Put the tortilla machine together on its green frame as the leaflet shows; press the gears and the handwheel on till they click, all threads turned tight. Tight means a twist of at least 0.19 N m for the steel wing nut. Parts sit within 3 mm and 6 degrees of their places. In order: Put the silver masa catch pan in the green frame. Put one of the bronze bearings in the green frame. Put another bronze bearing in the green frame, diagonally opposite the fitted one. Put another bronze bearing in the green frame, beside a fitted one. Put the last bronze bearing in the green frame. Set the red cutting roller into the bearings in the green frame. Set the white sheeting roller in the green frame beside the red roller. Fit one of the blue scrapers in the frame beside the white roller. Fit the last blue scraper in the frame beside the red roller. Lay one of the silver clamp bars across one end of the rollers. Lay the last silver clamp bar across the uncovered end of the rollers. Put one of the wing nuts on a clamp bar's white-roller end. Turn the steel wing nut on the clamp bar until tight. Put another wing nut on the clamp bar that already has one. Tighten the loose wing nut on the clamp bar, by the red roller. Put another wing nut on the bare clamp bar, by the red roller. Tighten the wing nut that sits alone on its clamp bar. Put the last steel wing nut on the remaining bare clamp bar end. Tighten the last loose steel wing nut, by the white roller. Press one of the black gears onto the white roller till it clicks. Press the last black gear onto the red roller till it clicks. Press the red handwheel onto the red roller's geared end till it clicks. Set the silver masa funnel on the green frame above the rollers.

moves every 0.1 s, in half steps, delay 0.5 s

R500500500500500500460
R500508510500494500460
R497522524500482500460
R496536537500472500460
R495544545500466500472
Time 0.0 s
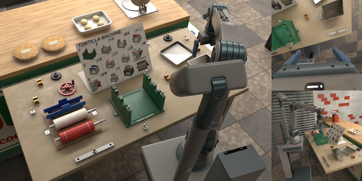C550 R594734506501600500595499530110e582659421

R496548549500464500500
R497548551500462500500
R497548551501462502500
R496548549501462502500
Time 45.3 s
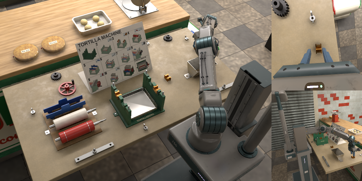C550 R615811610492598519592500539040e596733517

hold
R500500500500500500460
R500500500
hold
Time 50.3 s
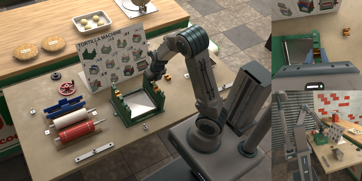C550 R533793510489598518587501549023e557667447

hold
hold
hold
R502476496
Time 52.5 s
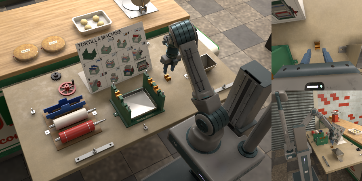C550 R561805543499600500587501549040e555686481

hold
R500514500
R500530500
R500538500
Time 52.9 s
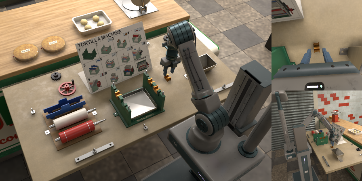C550 R561809543500600500587500549040e554688483

R500536500
R502534499
R500528500
R499516498
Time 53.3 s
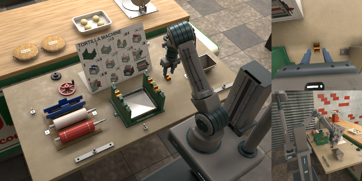C550 R561811543500600500587500549040e554688483

hold
hold
R500498500500502500460
hold
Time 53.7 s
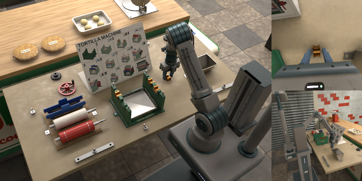C550 R561818543500600500587500549040e553693487

hold
hold
hold
hold
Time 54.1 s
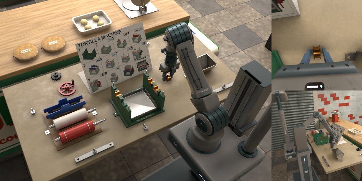C550 R561820543500600500587500549039e553694488

R500478500e495488486
R500452500e498474472
R500422500e505458458
R500402500
R494392495
R484394484
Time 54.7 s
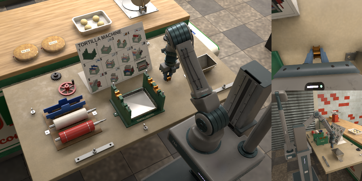C550 R561819543500600500587500549023e553694488

R466412462
R450432442
R437458427
R431476419500498500500
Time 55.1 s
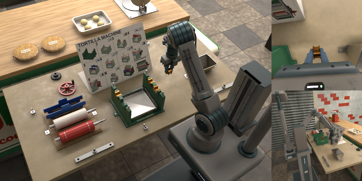C550 R561802543500600500587500549023e554686480

R429488416
R428490414500500500500
R426490415
R427490417
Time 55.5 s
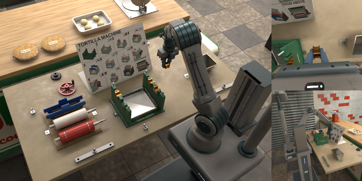C550 R552785534500600500587500549023e555675466

R429490416
R429490416
R429490416
R427490417
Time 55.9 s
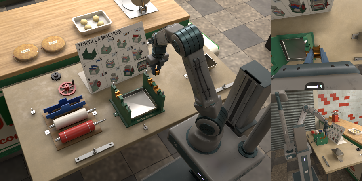C550 R537782517500600500587500549023e554670452

R427490417
R427492417
R430500417
R436508425
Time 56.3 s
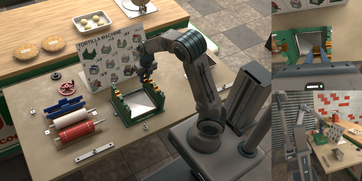C550 R521780499500600500587500549023e554667441

R454520449
R476528473
R493520490
hold
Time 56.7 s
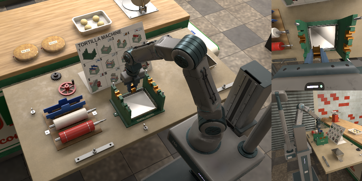C550 R505778482500600500587500549023e553666432

R500500500
hold
hold
hold
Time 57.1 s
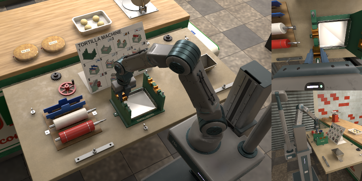C550 R496783473500600500587500549023e548668428

R500512500
R500526500497500500500
R501532502
R501532502
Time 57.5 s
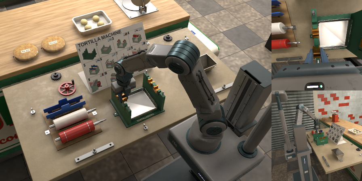C550 R496783472500600500587500549023e547669428

R500532500
R500528500
R500514500
hold
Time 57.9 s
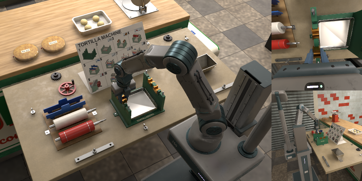C550 R496787473500600499587500549023e545670429

R500500500
hold
R500500500500500500512
hold
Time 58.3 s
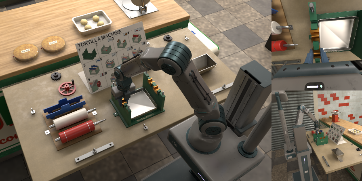C550 R496793473500600499587501549023e541672430

hold
hold
hold
hold
R500480500
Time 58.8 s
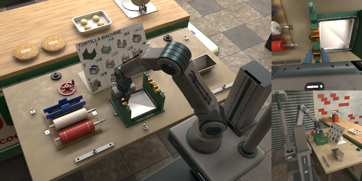C550 R496793473500600499587501549035e541672430

R500456500
R499438498500490500500
R495438496500478500537
R478458489500470500500
R463486479500466500500
R452504473500462500500
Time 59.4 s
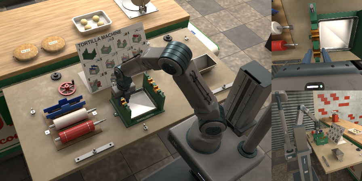C550 R496790473500600499587501549035e542672430

R449510472500462500500
R448512471500464500500
R447516469500464500500
R445518467500462500500
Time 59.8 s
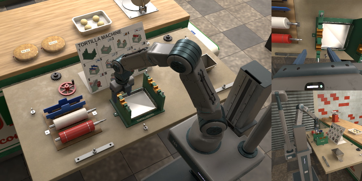C550 R493780471500600499578501563072e548668429

R445516467500462503500
R445516467500462503500
R447516469500464500500
R445518470500464500500
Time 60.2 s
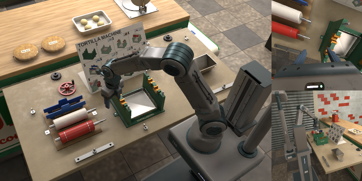C550 R482782465500600499558500582072e543671428

R444518469500462500500
R447516469500462500500
R447516469500464503500
R447516469500464503500
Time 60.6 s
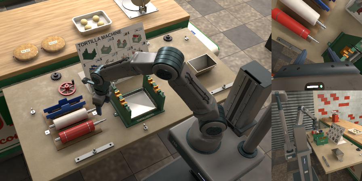C550 R471785459500600499533501595072e536676428

R447518469500462500500
R448520471500462500500
R451522471498464501500
R457526474500464503500
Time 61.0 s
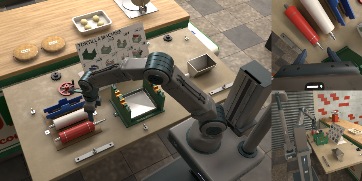C550 R459789452501600500506500600072e528682427

R462530478501464502500
R472532485500468500500
R484530491500474500500
R493518497
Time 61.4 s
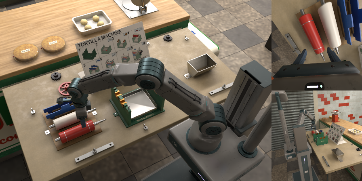C550 R447793446501600500478500598072e521689427

hold
hold
hold
hold
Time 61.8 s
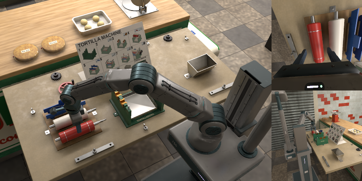C550 R440799442501600500455501589072e515697428

R502520499
R502540499
R500550500
R498544501
R500540500
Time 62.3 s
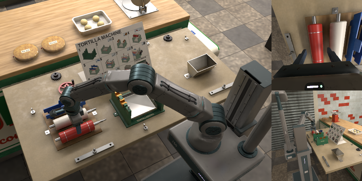C550 R439801442500600500452500588072e514698428

R500534500
R502522499
hold
hold
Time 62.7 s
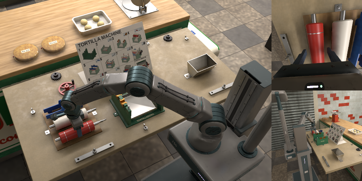C550 R439809442501600500452500588072e512701429

R500498500498498501460
R498500501498498501460
R500500503500500500460
R500500500500500500490
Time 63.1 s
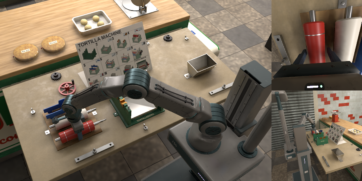C550 R439815442500600500452500588072e509705429

R500500500500500500490
R500500500500500500490
hold
hold
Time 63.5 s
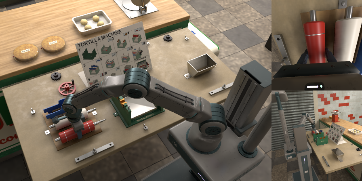C550 R439815442500600499451501587055e509705430

R500480500
R500456500
R498422501
R503398500e531452488
R517394510e540442491
R537404521e548436503
R561426538e555434513
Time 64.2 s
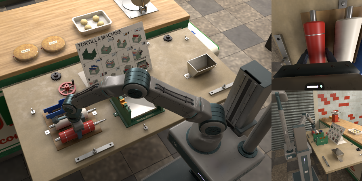C550 R440814442500600499451501587055e510705430

R576446547e560436516
R586462550e563442520
R589468550502500499500e563446520
R590472552
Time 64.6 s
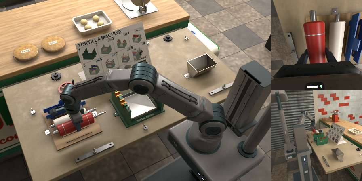C550 R441796443500600499451501587055e516695428

R590472552
R590472552
R590470552
R590470552
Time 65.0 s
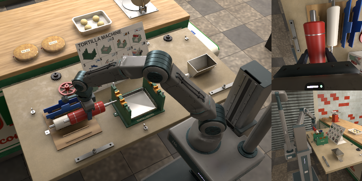C550 R456784451500600499451501587055e529681431

R590472552
R590472552
R590472552
R590476552
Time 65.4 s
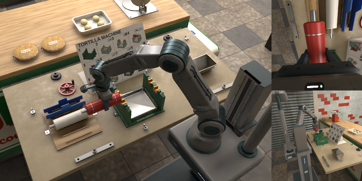C550 R475779462500600500451500587055e542672434

R587484551
R579508547
R566530539
R540540523
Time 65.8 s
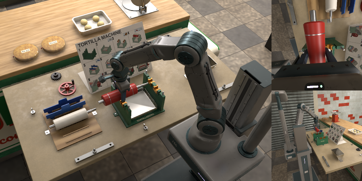C550 R495774472500600500451500587055e556665436

R516536509
R503520500
hold
R500494500501500502500
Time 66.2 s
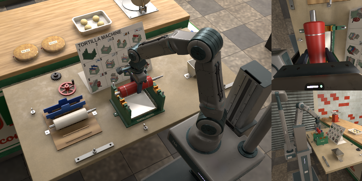C550 R513772482500600499451500587055e567661437

hold
hold
hold
R499512498
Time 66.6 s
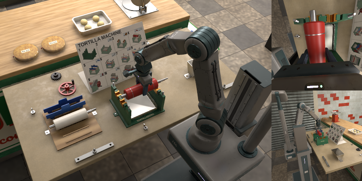C550 R519780485501600499451501587055e564663440

R500530497498500501500
R500538497
R502538499
R500534500
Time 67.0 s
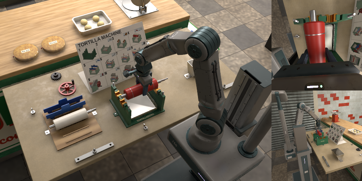C550 R519780485500600500451500587055e565662440

R500530500
R500516500
hold
hold
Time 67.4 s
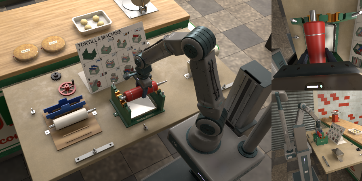C550 R519786485499600499451501587055e561664442

R502500499500500500510
hold
hold
hold
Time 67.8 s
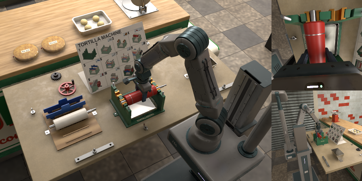C550 R519793485500600499451501587056e556666445

hold
hold
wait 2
R500476500
R498450501
